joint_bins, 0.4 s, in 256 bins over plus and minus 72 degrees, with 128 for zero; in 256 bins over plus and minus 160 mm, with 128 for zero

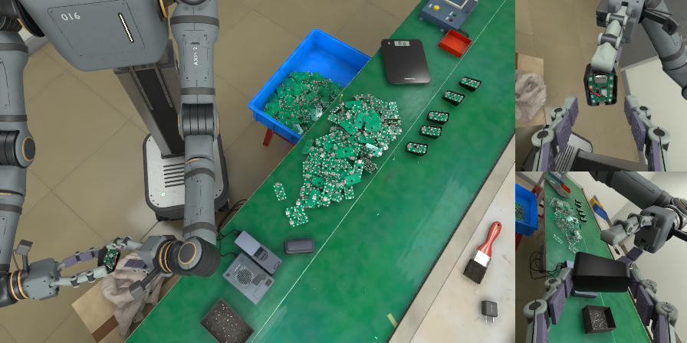R joints 48 10 38 86 -106 -139, 594 -92 312, -16 97 -17, 71 23 66, 66. L joints 52 -7 50 55 -106 154, 589 -34 323, -25 -81 -53, -60 -30 74, 57. Torso joints 809. Camera 763 239 1135, -37 7 -93, 17 99 1

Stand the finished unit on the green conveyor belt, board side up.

128 128 128 128 128 128 135 126 122 129 121 133 131 136 128
